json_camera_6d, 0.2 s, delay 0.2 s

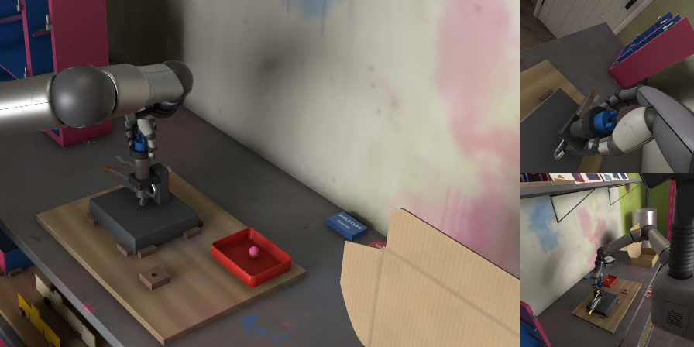R -225 -50 1648, -5 86 51, -58 -44 69, 40, tips 6 12 104, 20 65 105, 5 65 105, -9 36 47. Base. Camera 1003, 4 -86 -51
{"arm": {"position": [-0.225, -0.050, 1.648], "rotation": [-0.817, 0.261, -0.515, -0.575, -0.444, 0.687], "gripper": 0.040, "thumb": [0.006, 0.012, 0.104], "index": [0.020, 0.065, 0.105], "middle": [0.005, 0.065, 0.105], "ring": [-0.009, 0.036, 0.047]}, "base": [0.000, 0.000, 0.000]}

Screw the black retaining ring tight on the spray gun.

{"arm": {"position": [-0.226, -0.049, 1.648], "rotation": [-0.816, 0.261, -0.516, -0.577, -0.440, 0.689], "gripper": 0.066, "thumb": [0.011, -0.001, 0.104], "index": [0.020, 0.078, 0.105], "middle": [0.005, 0.079, 0.105], "ring": [-0.009, 0.033, 0.052]}, "base": [0.000, 0.000, 0.000]}
